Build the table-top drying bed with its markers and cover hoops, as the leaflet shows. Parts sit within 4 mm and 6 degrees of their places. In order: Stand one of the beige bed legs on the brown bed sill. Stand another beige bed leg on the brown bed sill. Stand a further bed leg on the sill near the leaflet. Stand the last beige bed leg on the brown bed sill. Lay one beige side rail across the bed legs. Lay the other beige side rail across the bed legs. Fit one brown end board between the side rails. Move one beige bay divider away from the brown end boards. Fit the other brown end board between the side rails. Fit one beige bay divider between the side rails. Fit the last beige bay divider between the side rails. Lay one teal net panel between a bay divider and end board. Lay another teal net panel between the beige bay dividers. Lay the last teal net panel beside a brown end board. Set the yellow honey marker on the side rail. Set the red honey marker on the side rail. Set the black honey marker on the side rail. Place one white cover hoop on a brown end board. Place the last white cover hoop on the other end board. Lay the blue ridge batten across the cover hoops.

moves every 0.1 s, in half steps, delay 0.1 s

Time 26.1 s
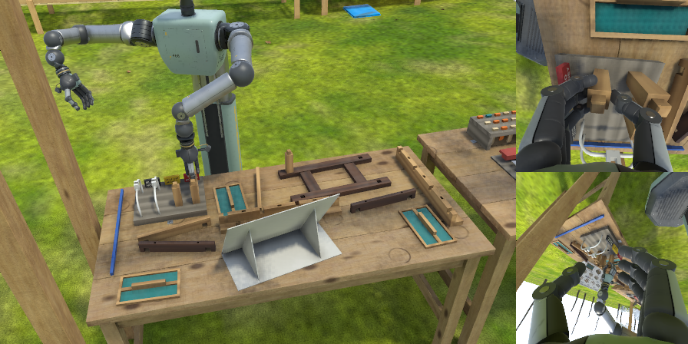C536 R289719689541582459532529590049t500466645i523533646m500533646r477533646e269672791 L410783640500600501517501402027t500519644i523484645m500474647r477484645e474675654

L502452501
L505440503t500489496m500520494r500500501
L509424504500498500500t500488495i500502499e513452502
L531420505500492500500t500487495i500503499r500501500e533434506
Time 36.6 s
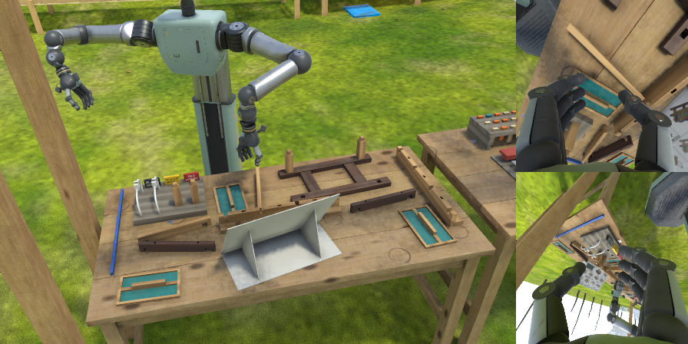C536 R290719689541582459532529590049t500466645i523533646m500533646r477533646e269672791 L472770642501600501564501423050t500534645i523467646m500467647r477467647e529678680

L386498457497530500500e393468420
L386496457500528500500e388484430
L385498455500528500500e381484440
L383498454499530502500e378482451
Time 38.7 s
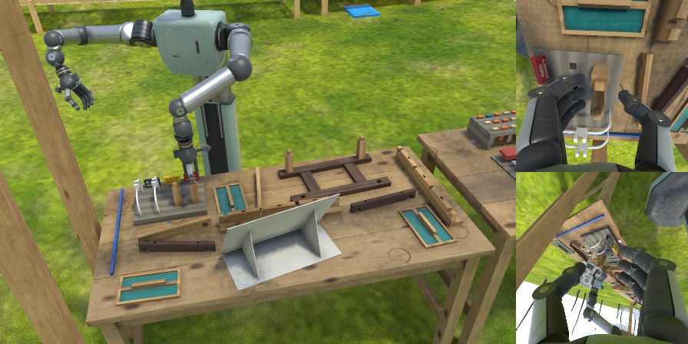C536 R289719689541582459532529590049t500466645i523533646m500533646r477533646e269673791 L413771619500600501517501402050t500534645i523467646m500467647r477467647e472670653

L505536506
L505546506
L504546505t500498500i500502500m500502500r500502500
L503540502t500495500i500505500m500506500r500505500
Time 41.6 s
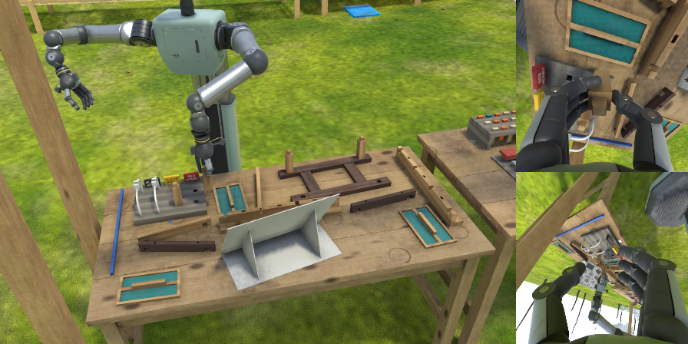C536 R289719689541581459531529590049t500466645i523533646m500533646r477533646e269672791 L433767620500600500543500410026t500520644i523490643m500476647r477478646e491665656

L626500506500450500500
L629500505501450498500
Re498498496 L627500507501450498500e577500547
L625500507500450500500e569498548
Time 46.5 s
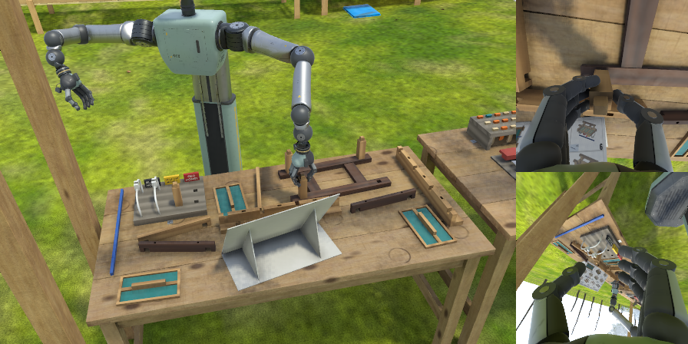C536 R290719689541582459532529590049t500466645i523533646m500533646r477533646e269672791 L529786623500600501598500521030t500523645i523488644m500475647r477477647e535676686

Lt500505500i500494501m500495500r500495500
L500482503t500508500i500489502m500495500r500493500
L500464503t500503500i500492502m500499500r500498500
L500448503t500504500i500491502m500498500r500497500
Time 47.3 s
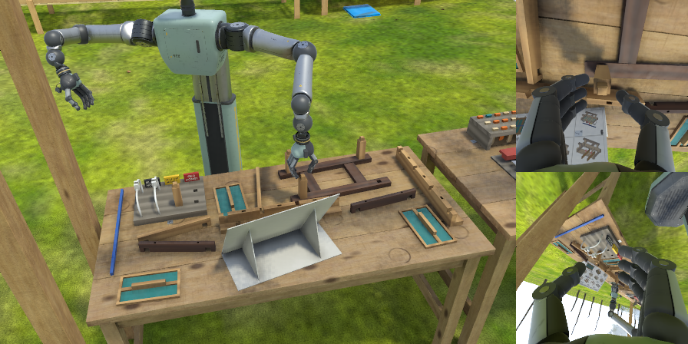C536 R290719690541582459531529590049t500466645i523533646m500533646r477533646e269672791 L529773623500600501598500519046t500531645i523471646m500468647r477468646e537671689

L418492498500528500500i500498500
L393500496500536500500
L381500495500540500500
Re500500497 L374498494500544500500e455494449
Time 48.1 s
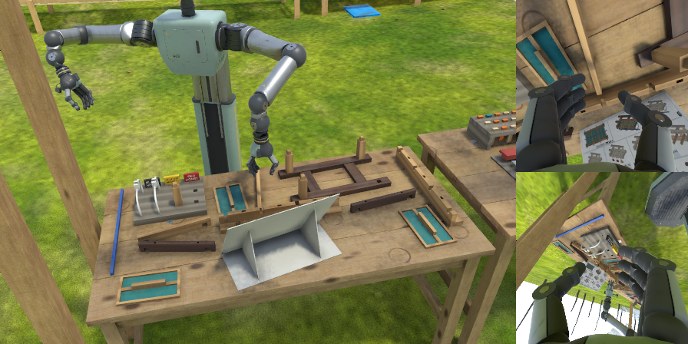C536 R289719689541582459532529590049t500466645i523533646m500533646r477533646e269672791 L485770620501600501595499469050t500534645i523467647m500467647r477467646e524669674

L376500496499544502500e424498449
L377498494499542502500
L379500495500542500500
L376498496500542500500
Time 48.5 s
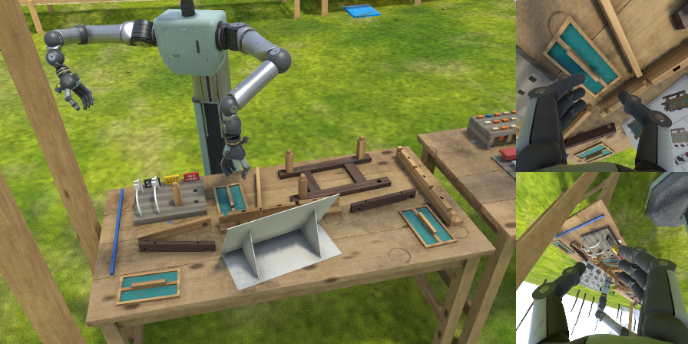C536 R289719689541582459532529590049t500466645i523533646m500533646r477533646e269672791 L458771619500600501580500440050t500534645i523467647m500467647r477467646e508669663

L376498496499542502500
L377498494499542502500
L379498495500542500500e382496476
L377498494500544500500e375496483
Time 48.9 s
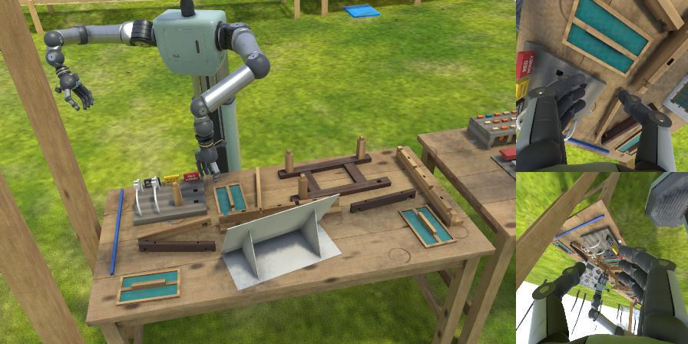C536 R289719689541582459532529590049t500466645i523533646m500533646r477533646e269672791 L430771618500600501557500418050t500534645i523467647m500467647r477467646e486670655

L381498495499542502500e381498492
L395498497499536502500e391502502
L412498497499530502500
L440500499499522502500
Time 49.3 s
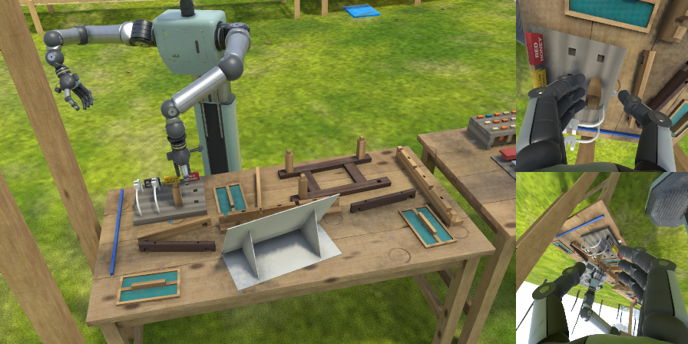C536 R289719689541582459532529590049t500466645i523533646m500533646r477533646e269672791 L404771617500600501529501404050t500534645i523467647m500467647r477467646e461669653

L464498499499514502500
L486498500
hold
L503498502
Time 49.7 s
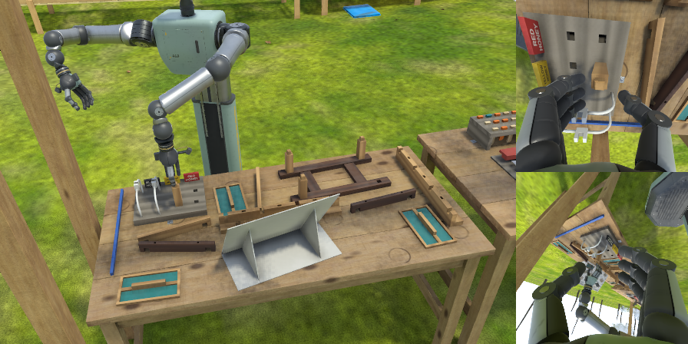C536 R289719689541582459532529590049t500466645i523533646m500533646r477533646e269673791 L394771616500600501517501402050t500534645i523467647m500467647r477467646e451669655

hold
hold
hold
hold
L506498502
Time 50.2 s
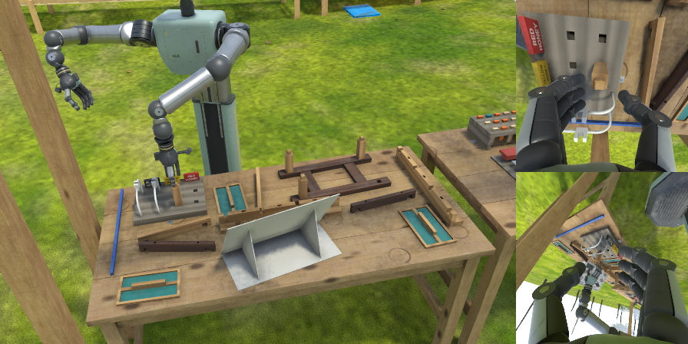C536 R289719689541582459532529590049t500466645i523533646m500533646r477533646e269673791 L394771616500600500518500402050t500534645i523467647m500467647r477467646e451669655

hold
hold
L503500502
hold
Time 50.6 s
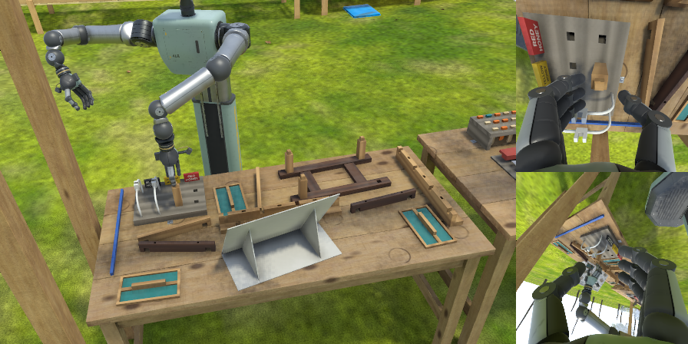C536 R289719689541582459532529590049t500466645i523533646m500533646r477533646e269673791 L395771616500600500518500402050t500534645i523467647m500467647r477467646e451669655

hold
L502514504
L503532507
L503546507
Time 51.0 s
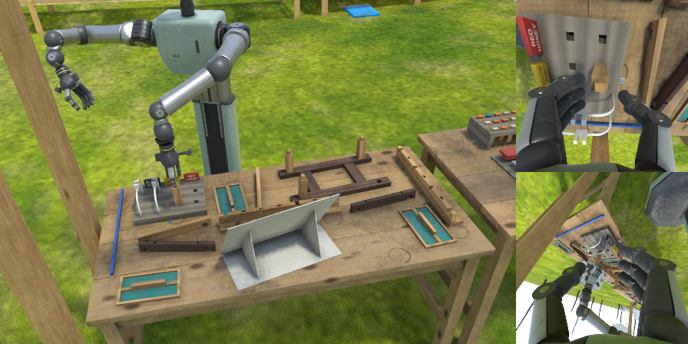C536 R289719690541582459532529590049t500466645i523533646m500533646r477533646e269673791 L395774616500600501518501402050t500534645i523467647m500467647r477467646e451670655

L503548502t500499500i500502500m500501500r500501500
L504540501t500496500i500505500m500505500r500505500
L503528502t500492500i500508500m500508500r500508500
L502514504t500489500i500511500m500511500r500511500
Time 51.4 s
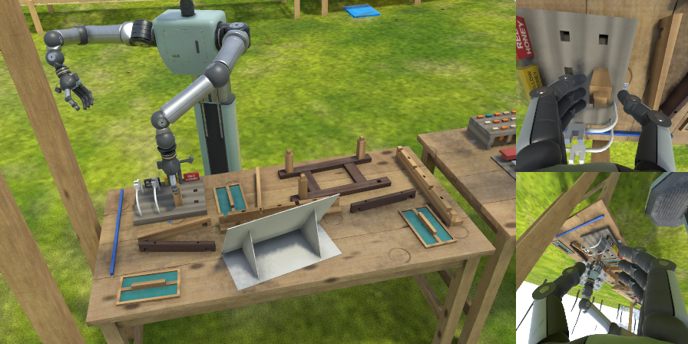C536 R289719689541582459532529590049t500466645i523533646m500533646r477533646e269673791 L395783617500600501518501402046t500532645i523470647m500469647r477469646e449676655

L502504504t500489500i500511500m500512500r500511500
Lt500494498i500504499m500504499r500503499
Lt500484494i500508497m500509497r500508497
Lt500474488i500512495m500515494r500512495
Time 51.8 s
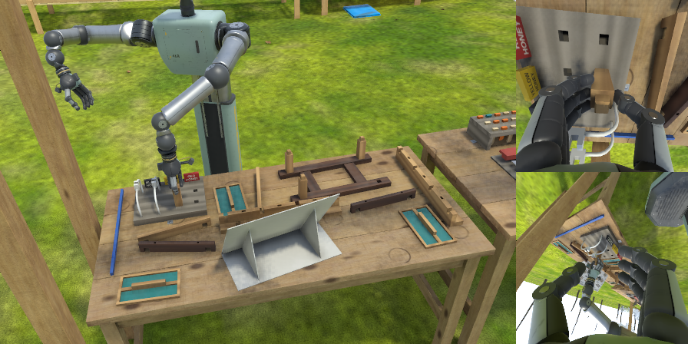C536 R289719690541582459532529590049t500466645i523533646m500533646r477533646e269673791 L395784617500600501518501402029t500523644i523480646m500477647r477479646e449678656

Lt500473488i500513496m500518494r500514496
Lt500475488i500510497m500524492
Lt500478490i500505499m500530490r500505499
Lt500481492i500501501m500528492r500501501
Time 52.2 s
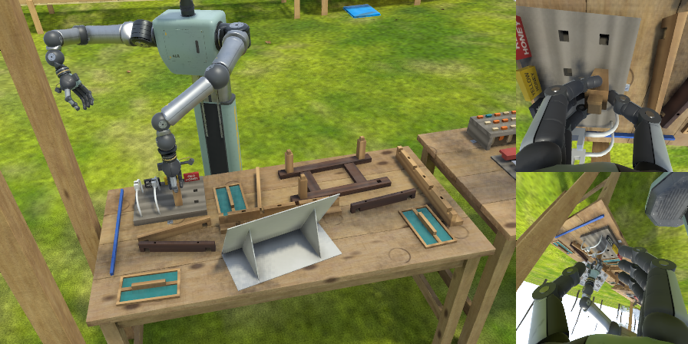C536 R289719689541582459532529590049t500466645i523533646m500533646r477533646e269673791 L395784617500600501518501402025t500515642i523492642m500472647r477490642e449678656

Lt500484493i500498502m500523494r500499502
Lt500486495i500497502m500522495r500498502
Lt500490496i500497501m500520495r500497501
L502496501t500494498i500496501m500518495r500496501
L502484501t500498499i500495501m500517496r500495501
L503468502t500499500i500495502m500516497r500494502
L503454502t500499500
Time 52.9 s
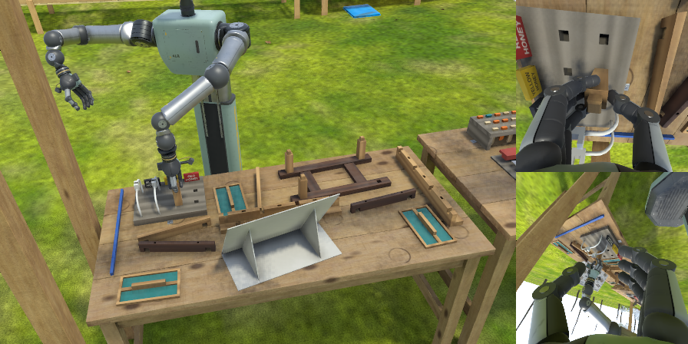C536 R289719689541582459532529590049t500466645i523533646m500533646r477533646e269673791 L394783617500600501518501402027t500516643i523487645m500471648r477487645e449677655

L503446502t500497499i500498501m500518495r500497501
L503430502m500514496
L503420502t500496498m500512496
L502432504m500513496
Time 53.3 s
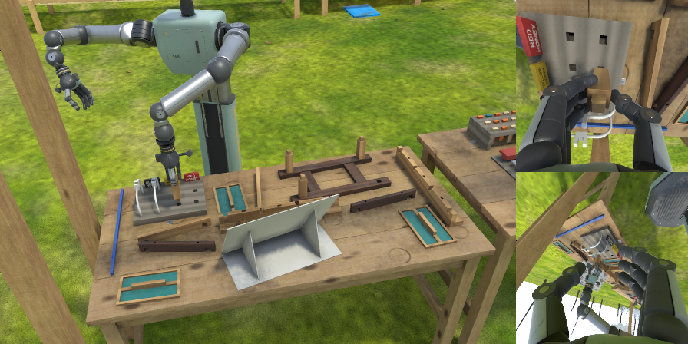C536 R289719689541582459532529590049t500466645i523533646m500533646r477533646e269673791 L395772617500600500518500402027t500519644i523485646m500474648r477484646e452670654

L502456504t500495498m500516495
L503478502t500492498m500517495r500499500
Lt500491497i500501500r500500499
Lt500490497i500501499
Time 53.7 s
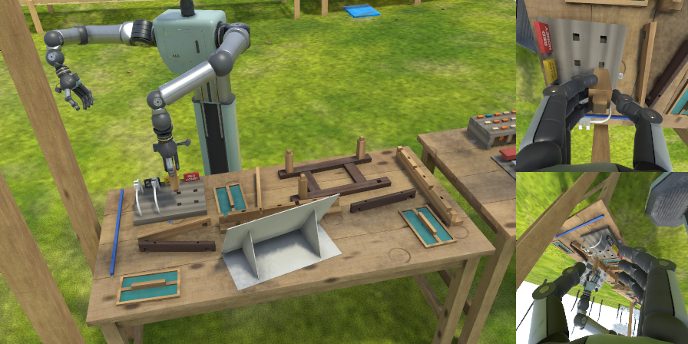C536 R289719690541582459532529590049t500466645i523533646m500533646r477533646e269673791 L395761617500600500518500402027t500520644i523485646m500476647r477484646e454664654

Li500502499m500517494r500501500
Lt500489497r500500501
Lt500488496m500518494 B500503502
B501511505
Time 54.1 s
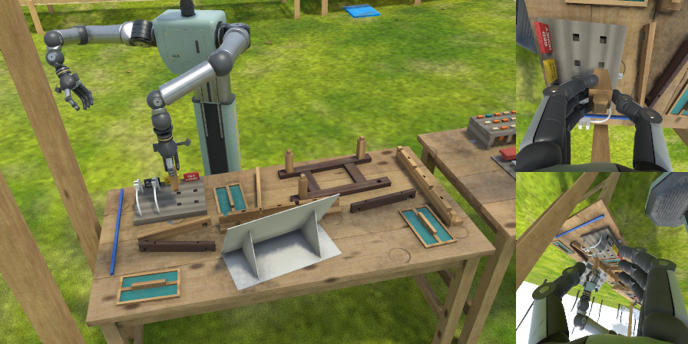C536 R289719689541582459532529590049t500466645i523533646m500533646r477533646e269673791 L395761617500600500518500402027t500520645i523486645m500476647r477485645e454664654

Lt500489496i500500501m500514496 B502520509
Lt500490496m500513496 B503528513
Lt500491497i500499500 B503536518
Lt500492497r500499500 B503543521
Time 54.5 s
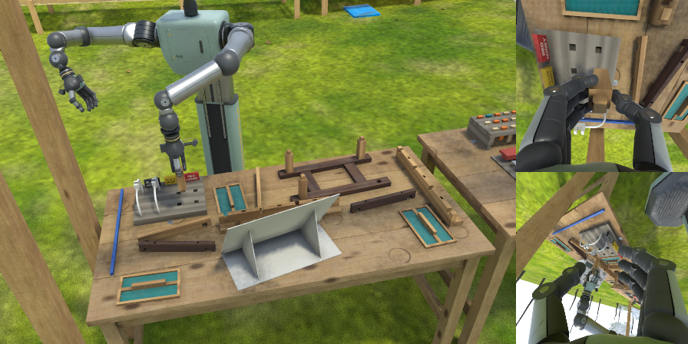C536 R298720684542581460529529591049t500466645i523533646m500533646r477533646e275672785 L405761614500600500520500402027t500520644i523486646m500475647r477485646e464664653

B503550524
Lm500516495 B504555527
Lt500491497m500517495 B504560530
Li500501500m500518494r500501500 B504563531
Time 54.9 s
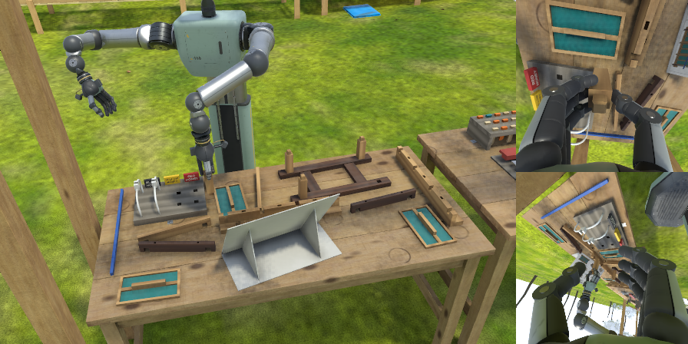C536 R325720669545581463523529593049t500466645i523533646m500533646r477533646e295673768 L437761607500600500527500404027t500520644i523485645m500475647r477484646e493664650

Lt500490497 B504566533
B504569534
L502498504m500516495 B504570535
Lt500491497m500514496r500499500 B504571535
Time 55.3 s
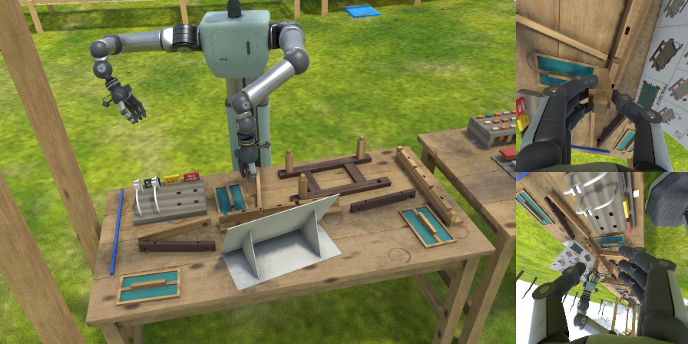C536 R363719652548582468513529595049t500466645i523533646m500533646r477533646e323673748 L481761601500600500536501407027t500520645i523486645m500476647r477485646e532664650

B504569534
B505568533
Lt500492497i500499500m500516495 B505563531
B504560530
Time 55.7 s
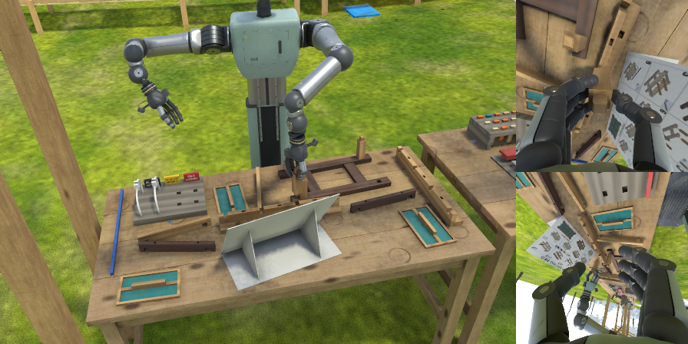C536 R405719638551582473503529596049t500466645i523533646m500533646r477533646e355673730 L528761600500600500546501411027t500520645i523486645m500475647r477484646e573664654

B503554527
Lt500491497m500517494 B503550525
Li500501500 B503543521
Lt500490497 B503536518
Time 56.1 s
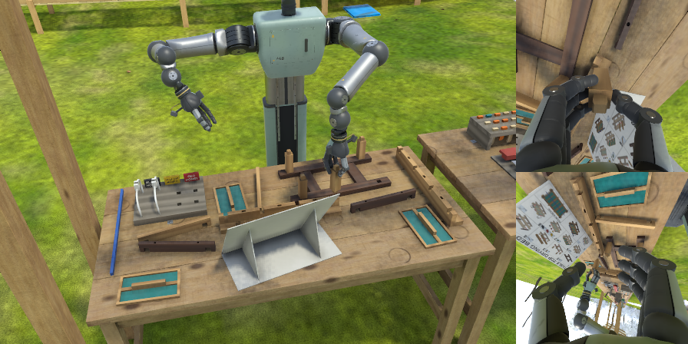C536 R440719631553582478495529596049t500466645i523533646m500533646r477533646e382673718 L565761603500600500553501415027t500520644i523485645m500476647r477484646e605664660

B503528514
Lm500517495 B502520510
Li500499500m500516495 B501512506
Lm500515496
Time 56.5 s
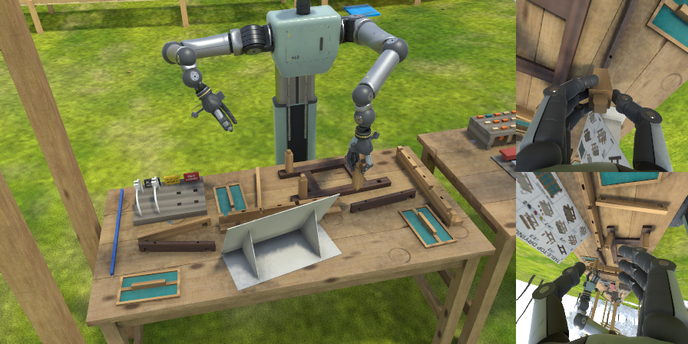C536 R459719628554582480491529595049t500466645i523533646m500533646r477533646e397673712 L585761605499600500557501418027t500520645i523486645m500476647r477484645e623664664

hold
hold
Lt500492497
hold
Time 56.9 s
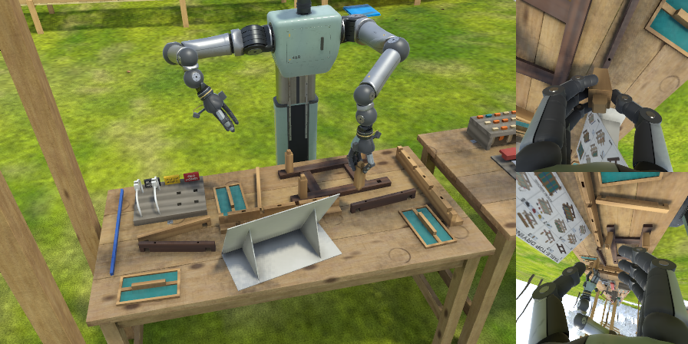C536 R459719628554582480491529595049t500466645i523533646m500533646r477533646e398673711 L585761606500600500557500418027t500520645i523485645m500475647r477484646e624664665

hold
Lm500517494
hold
Lt500491497
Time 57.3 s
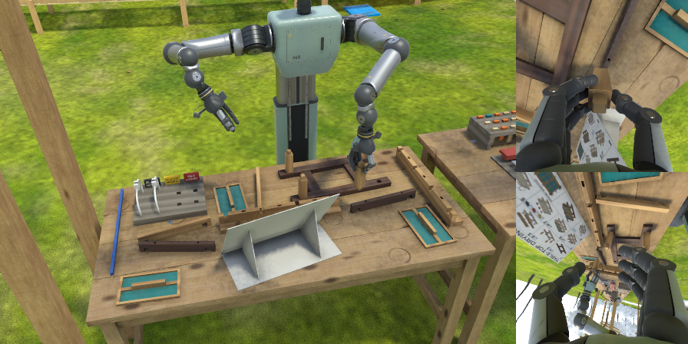C536 R460719627554582480491529595049t500466645i523533646m500533646r477533646e398673711 L586761606500600500557501418027t500520644i523485645m500475647r477484646e624664665

Lm500518494
L505498506500496500500t500490497i500501500
L513502516500488500500e512494504
L525506530500476500500m500517495e532490510
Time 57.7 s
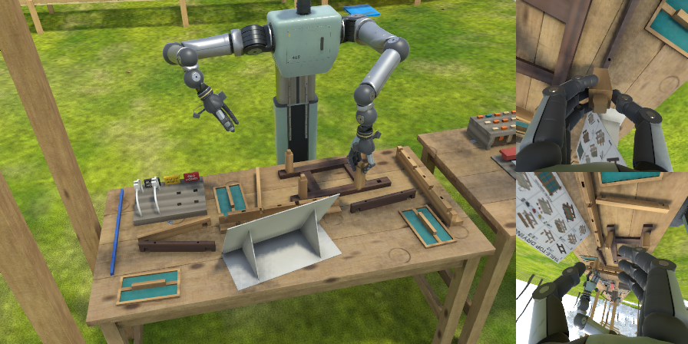C536 R460719627554582480491529595049t500466645i523533646m500533646r477533646e398673711 L586761606500600500558500419027t500520645i523486645m500476647r477484645e624664665

L538510546500462500500m500516495e553502518
L548514561500450500500e569508527
L557520572500438500500t500491497i500499500m500515496e578500535
L561520577500434500500e579504541
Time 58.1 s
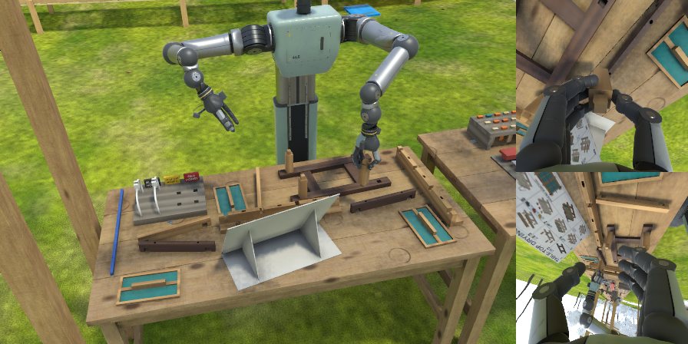C536 R460719627554582480491529595049t500466645i523533646m500533646r477533646e398672711 L593764615500600500578500437027t500520645i523486645m500476647r477484645e636664669

L563520581500430500500e583518549
L564522579502430501500m500517495r500499501e578526553
L561522577502432501500e570522554
L555520571500438500500e559514551
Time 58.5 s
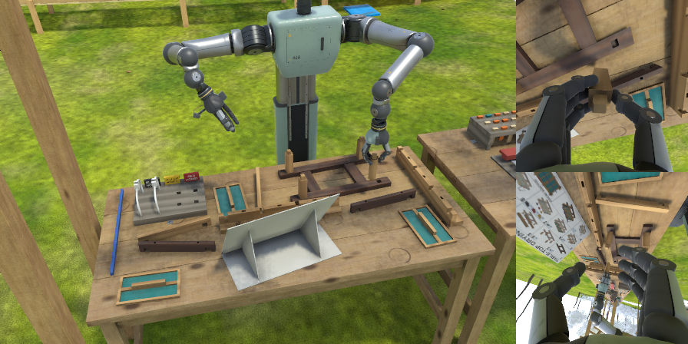C536 R460720628554582480491529595049t500466645i523533646m500533646r477533646e398673711 L606768631500600500599500483027t500520645i523485645m500475647r477484646e654666680

L545522558500450500500t500492497m500514496e546520542
L533520540500466500500m500513496e530516531
L518522523500482500500t500492498
L506518509m500515496
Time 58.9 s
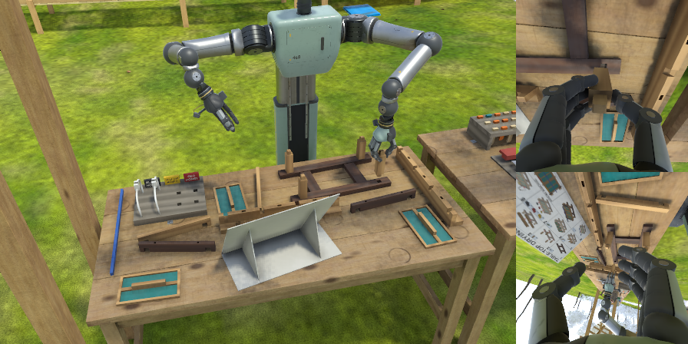C536 R460719628554582480491529595049t500466645i523533646m500533646r477533646e398672711 L616773643500600500598500521027t500520645i523485645m500475647r477484646e664670690

L503510502501498498500m500515495
Lm500513496
L500498503t500493498i500499501m500512497r500498500
Lt500494498i500498501
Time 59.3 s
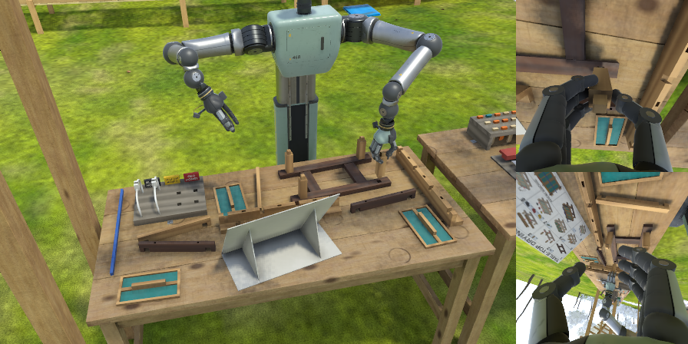C536 R460719627554582480491529595049t500466645i523533646m500533646r477533646e398672711 L617776644500600501597500524027t500520645i523485645m500475647r477484646e665671690

Lt500495498m500511497
hold
Lm500512497
L502498501499500502500t500494498m500515495
Lt500493498i500501500m500516495
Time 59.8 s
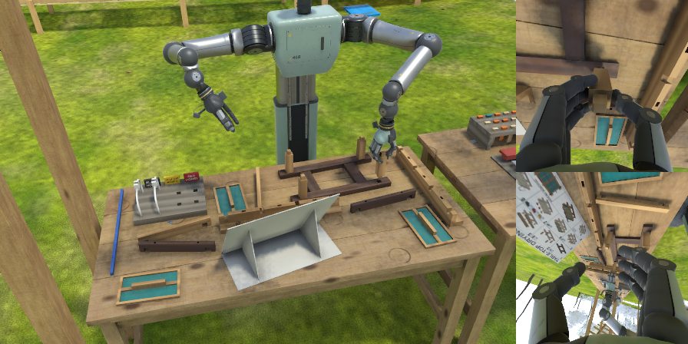C536 R460719627554582480491529595049t500466645i523533646m500533646r477533646e398672711 L617776644500600501597500524028t500520645i523484646m500475647r477483646e664671690

Lr500500501
L500504503t500492497
L502516501m500513496
L503524500t500493498i500499500m500512497r500499500
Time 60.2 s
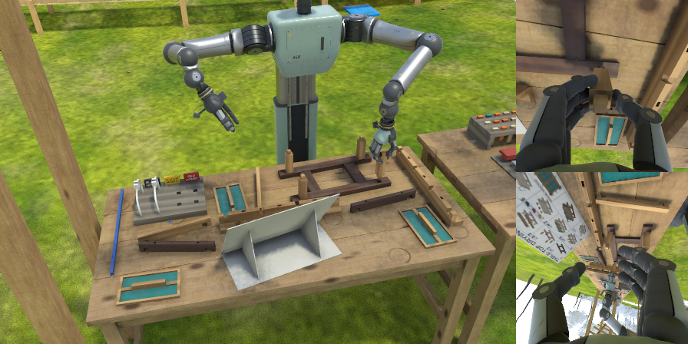C536 R460719627554582480491529595049t500466645i523533646m500533646r477533646e398672711 L617776644500600500597500524027t500521645i523485646m500476647r477483646e665672690

L502522501t500494498m500511497
L502520504
L502518504m500514496
L502518501t500493498m500515495
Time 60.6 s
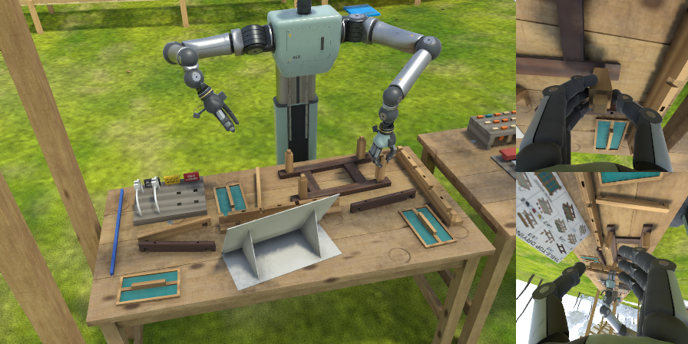C536 R460719627554582480491529595049t500466645i523533646m500533646r477533646e398672711 L617781644500600500597500524027t500521645i523485646m500476647r477483646e664674690

L502516501
L502514501
Lm500514496
hold
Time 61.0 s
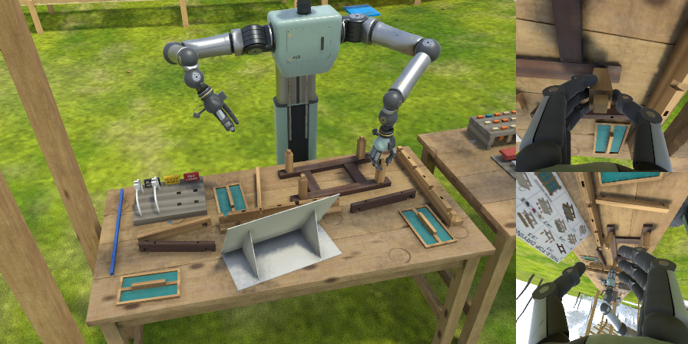C536 R460719627554582480491529595049t500466645i523533646m500533646r477533646e398672711 L617785644500600500597500524027t500521645i523485646m500476647r477483646e663677689

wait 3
Lt500495499m500509498r500500499
L500498503t500499500m500502500r500500499
Lt500501500m500499500r500499500
Li500499500
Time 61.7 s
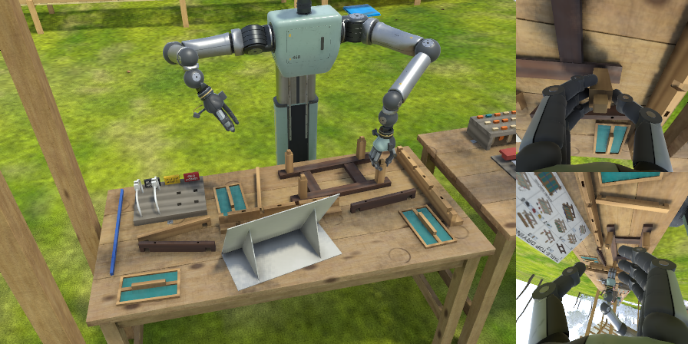C536 R460719627554582480491529595049t500466645i523533646m500533646r477533646e398672711 L617785644500600500597500524029t500521645i523485646m500475648r477483646e663677689

Lt500501500i500498500r500498501
Lt500501500i500498500m500499500
L502496501t500504499i500495500m500497499r500495500
L500482503t500507500i500488500m500493499r500488500
L500462503i500486500r500487500
